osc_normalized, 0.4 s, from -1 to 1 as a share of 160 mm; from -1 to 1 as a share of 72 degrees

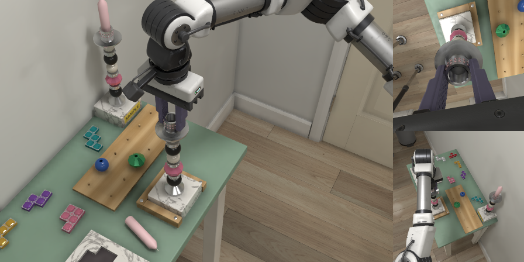R 742 200 270, 0 0 -100, 99 -14 0, 28. Camera 447 782 977, 26 -61 -75, -92 -40 1

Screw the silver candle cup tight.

[-0.001, -0.003, 0.000, 0.008, -0.004, -0.692, 0.66]
